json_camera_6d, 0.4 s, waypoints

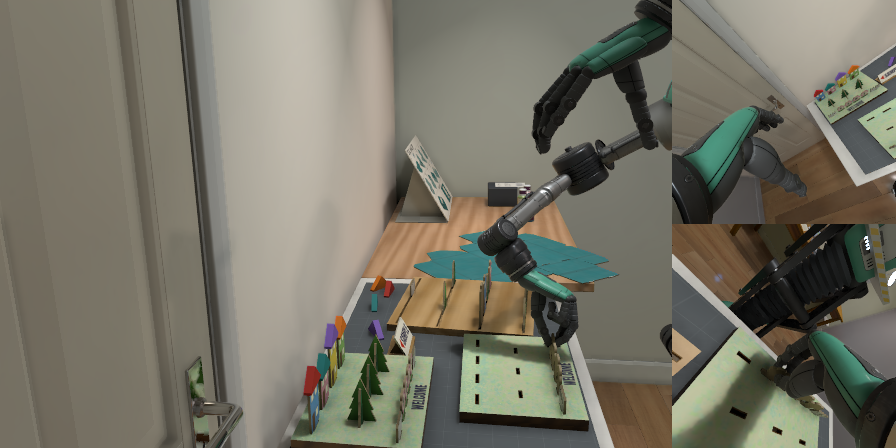R 419 221 1287, 0 100 -5, 98 -1 -22, 1, tips 15 36 124, 24 52 125, 3 52 125, -10 43 56, -22 41 51. L 302 -97 779, 4 97 25, 98 1 -19, 96, tips 15 12 123, 21 -106 124, 4 -106 125, -13 -107 122, -28 -104 102. Base. Camera 621, -4 -97 -25
{"right": {"position": [0.419, 0.221, 1.287], "rotation": [0.216, 0.051, 0.975, 0.976, -0.008, -0.216], "gripper": 0.001, "thumb": [0.015, 0.036, 0.124], "index": [0.024, 0.052, 0.125], "middle": [0.003, 0.052, 0.125], "ring": [-0.010, 0.043, 0.056], "little": [-0.022, 0.041, 0.051]}, "left": {"position": [0.302, -0.097, 0.779], "rotation": [0.190, -0.254, 0.949, 0.981, 0.010, -0.194], "gripper": 0.096, "thumb": [0.015, 0.012, 0.123], "index": [0.021, -0.106, 0.124], "middle": [0.004, -0.106, 0.125], "ring": [-0.013, -0.107, 0.122], "little": [-0.028, -0.104, 0.102]}, "base": [0.000, 0.000, 0.000]}

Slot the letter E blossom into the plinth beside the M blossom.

{"right": {"position": [0.418, 0.222, 1.286], "rotation": [0.217, 0.051, 0.975, 0.976, -0.011, -0.217], "gripper": 0.014, "thumb": [0.015, 0.030, 0.124], "index": [0.024, 0.061, 0.125], "middle": [0.003, 0.060, 0.125], "ring": [-0.010, 0.041, 0.058], "little": [-0.022, 0.040, 0.054]}, "left": {"position": [0.301, -0.098, 0.779], "rotation": [0.190, -0.254, 0.948, 0.981, 0.009, -0.194], "gripper": 0.096, "thumb": [0.015, 0.012, 0.123], "index": [0.021, -0.106, 0.124], "middle": [0.004, -0.106, 0.125], "ring": [-0.013, -0.107, 0.122], "little": [-0.028, -0.104, 0.102]}, "base": [0.000, 0.000, 0.000]}
